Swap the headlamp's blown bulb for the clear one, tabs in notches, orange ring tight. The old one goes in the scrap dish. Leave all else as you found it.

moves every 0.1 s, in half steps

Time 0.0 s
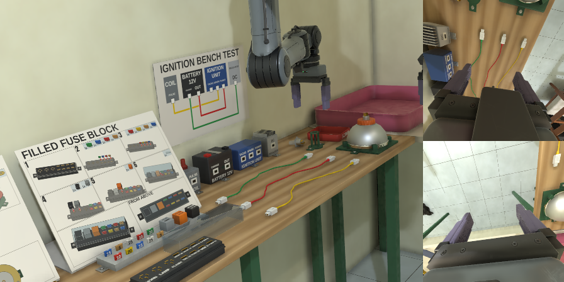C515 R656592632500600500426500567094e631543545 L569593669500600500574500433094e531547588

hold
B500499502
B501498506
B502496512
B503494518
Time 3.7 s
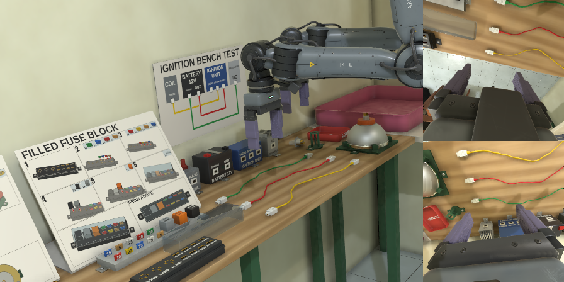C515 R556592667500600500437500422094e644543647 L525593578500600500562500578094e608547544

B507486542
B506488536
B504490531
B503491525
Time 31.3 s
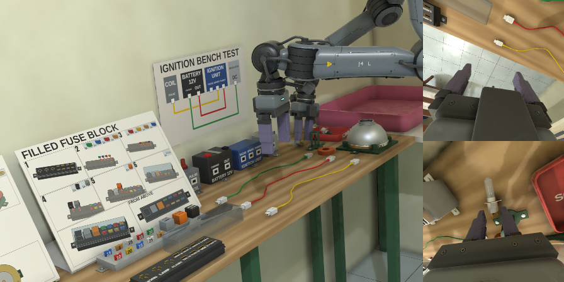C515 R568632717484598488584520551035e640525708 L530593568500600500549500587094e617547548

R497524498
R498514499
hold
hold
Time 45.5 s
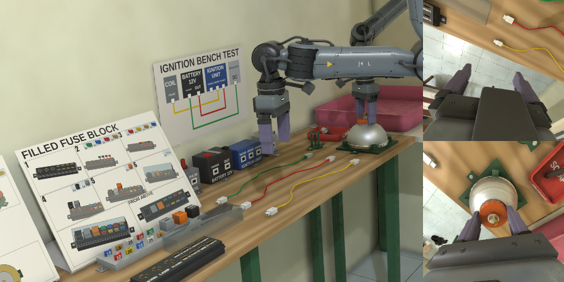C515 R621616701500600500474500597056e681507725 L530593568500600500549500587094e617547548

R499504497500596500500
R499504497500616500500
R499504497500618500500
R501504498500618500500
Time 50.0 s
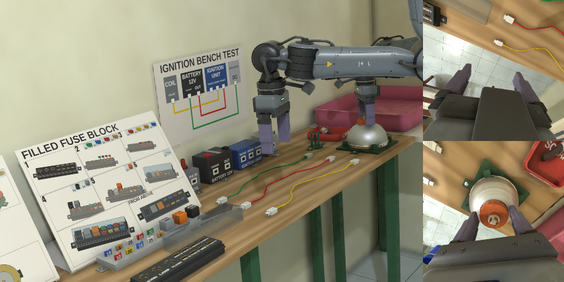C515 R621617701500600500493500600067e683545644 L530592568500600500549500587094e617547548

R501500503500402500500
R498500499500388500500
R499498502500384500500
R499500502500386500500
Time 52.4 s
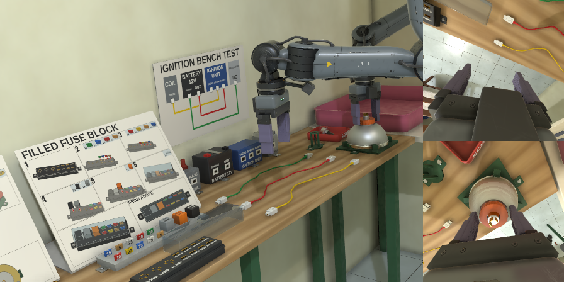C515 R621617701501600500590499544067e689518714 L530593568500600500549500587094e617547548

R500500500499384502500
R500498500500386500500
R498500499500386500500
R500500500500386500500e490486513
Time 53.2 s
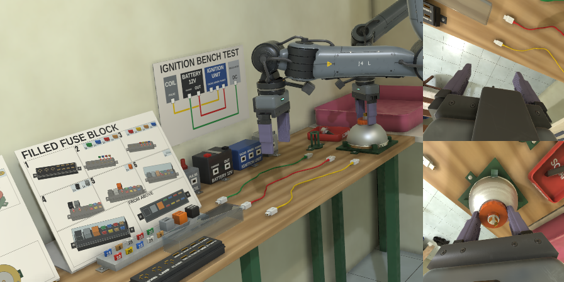C515 R621617701500600500473500596057e685512721 L530593568500600500549500587094e617546548

R501500498500500500490
R501500498500500500490
R501500498500500500490
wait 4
R501500498500548500500
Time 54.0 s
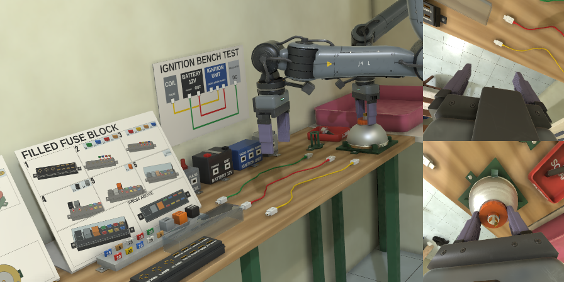C515 R621617701500600500477500597057e685512721 L530593568500600500549500587094e617546548

R501500498500598500500
R501500498500614500500
R501500498500614500500
R500500500500616500500
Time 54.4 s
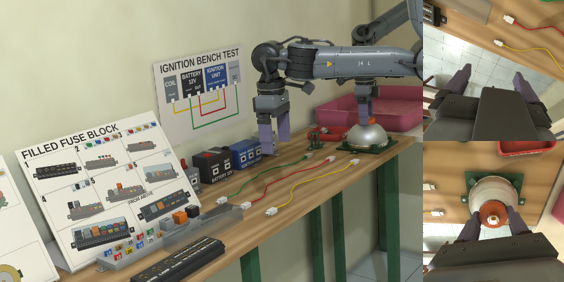C515 R621617701500600500558500582057e687515717 L530592568500600500549500587094e617546548

R500500500500616500500e517522475
R500500500500616500500
R500500500500614500500
R500500500500614500500
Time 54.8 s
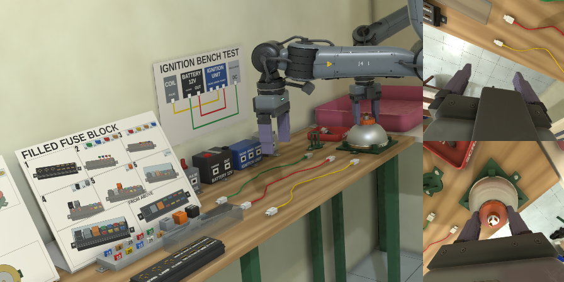C515 R621617701500600500600500508057e690519712 L530592568500600500549500587094e617546548

R500500500500616500500
R500500500500616500500e516528461
R500500500500614500500
R500500500500614500500
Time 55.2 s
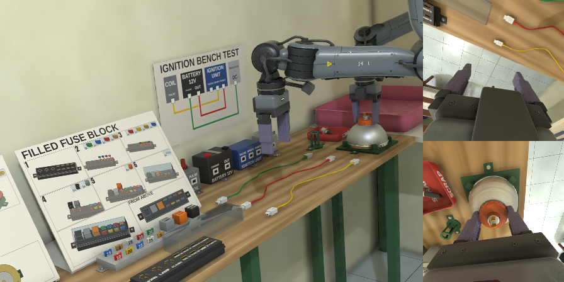C515 R621617701500600500570500429057e693525704 L530592568500600500549500587094e617546548

R500500500500614500500
R501500498500616500500
R501500498500616500500e507534441
R501500498500614500500
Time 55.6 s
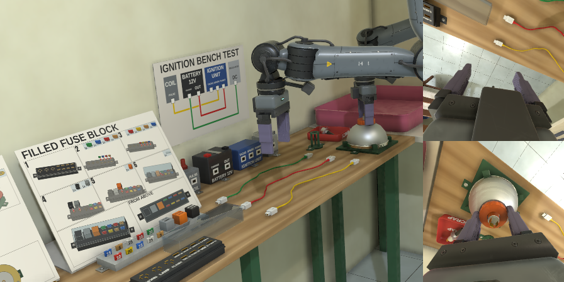C515 R621617701500600500490500400057e694532693 L529593568500600500549500587094e617547548

R501500498500614500500
R501500498500614500500
R501500498500614500500
R501500498500616500500e482532417
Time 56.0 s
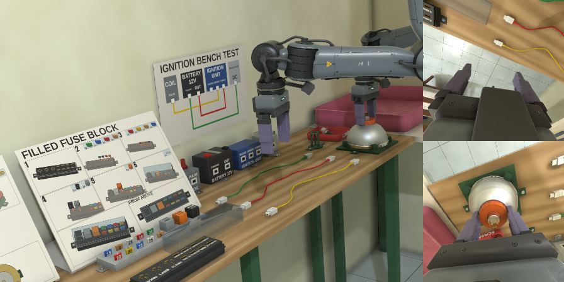C515 R621617701500600500418500443057e693539679 L529592568500600500549500587094e617547548

R500500500500616500500
R500502500500614500500
R500502500500614500500
R501502498500614500500
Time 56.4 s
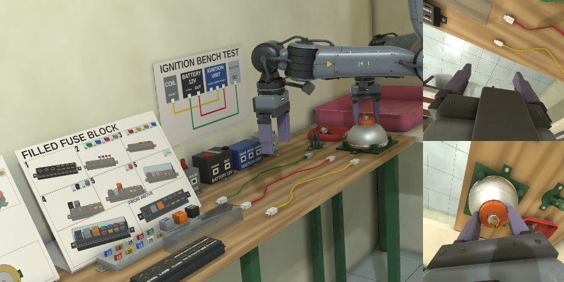C515 R621618701500600500404500526057e687544660 L530593568500600500549500587094e617546548

R501502498500614500500
R501502498500616500500
R501502498500614500500
R501502498499598502500
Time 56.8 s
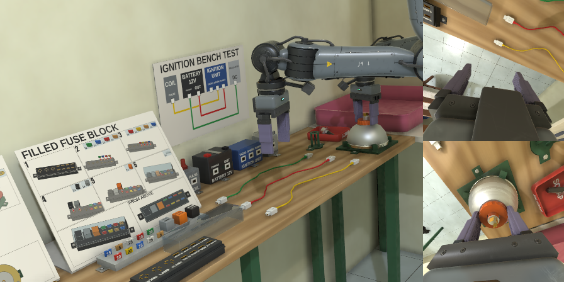C515 R621618701500600500456500590057e683545645 L529593568500600500549500587094e617547548

R500502500499580502500
R501500498500564500500e493496468
R498500499500548500500
R498500499500530500500
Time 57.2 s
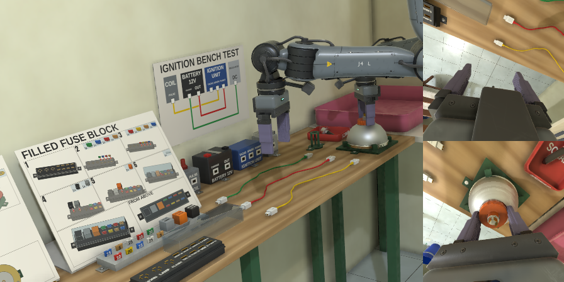C515 R621618701500600500495500600057e682544639 L529593568500600500549500587094e617547548

hold
hold
R498498499500506500500
R498498499500504500515
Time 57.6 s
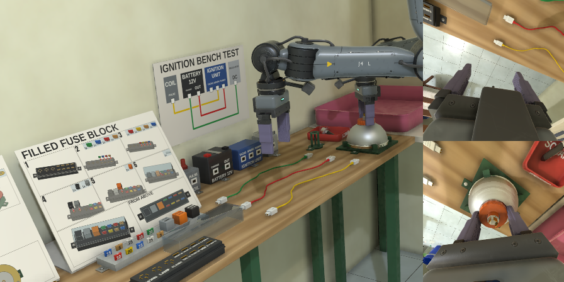C515 R621618701500600500497500600057e682544639 L530593568500600500549500587094e617547548

R498498499500504500500
hold
hold
hold
hold
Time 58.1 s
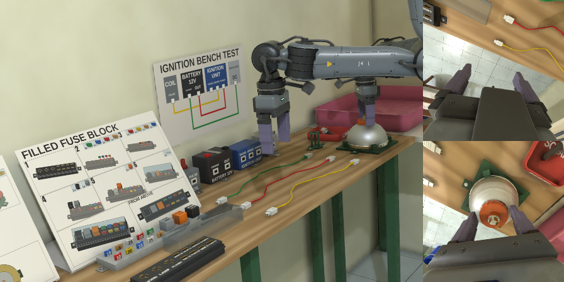C515 R621618701500600500499500600072e682544639 L530592568500600500549500587094e617547548

R500494500500496500511
R500464500500468500500
R500438500500442500500
R499454502500456500500e484498476
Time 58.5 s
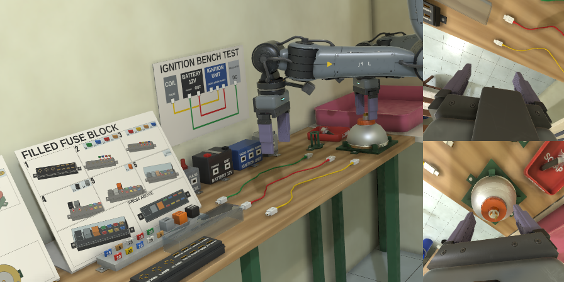C515 R621610701500600500476500597083e679544635 L530593568500600500549500587094e617547548

R499484502500484500500e503496490
Re512498500
hold
hold
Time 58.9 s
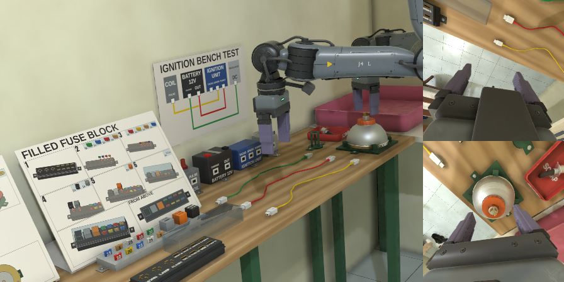C515 R621608701500600500469500595083e680544634 L530593568500600500549500587094e617547548

Re513498505
hold
R501500498500500500511
R500478500500480500500e509500508
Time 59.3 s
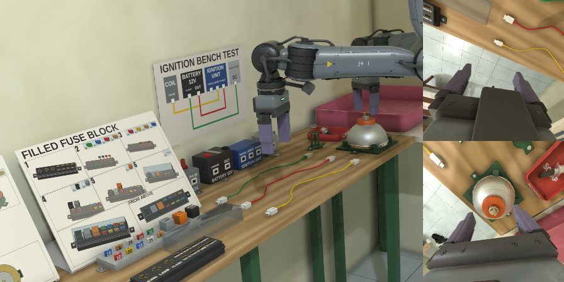C515 R621608701500600500469500595083e681543634 L530593568500600500549500587094e617547548

R500444500500448500500e511498504
R500442500501448498500e505498499
R502472501501474498500e501500498
hold
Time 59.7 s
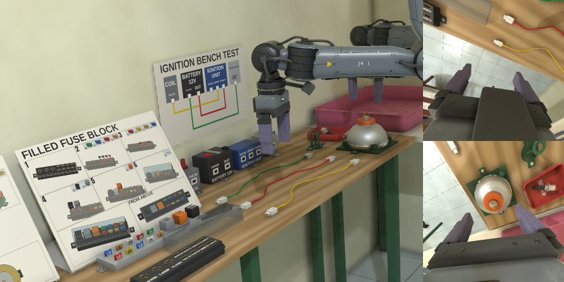C515 R621599701500600501443500582094e683543635 L530593568500600500549500587094e617547548

hold
hold
hold
hold
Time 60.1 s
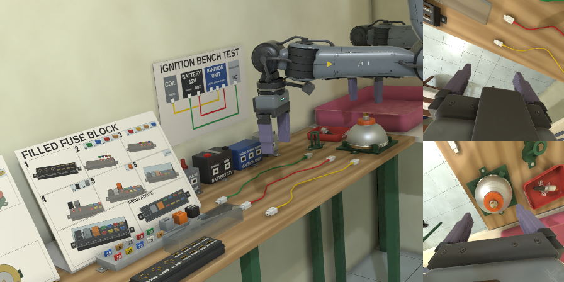C515 R621599701500600500443500582094e683543635 L530593568500600500549500587094e617547548

hold
hold
hold
hold
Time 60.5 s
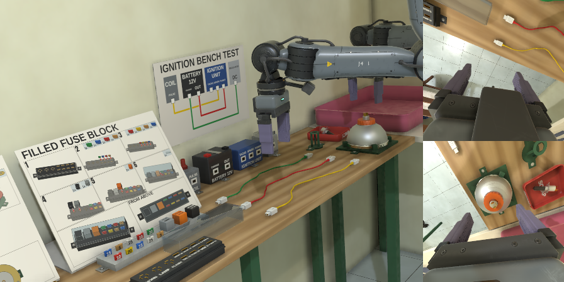C515 R621599701500600500443500582094e683543635 L530593568500600500549500587094e617547548

done
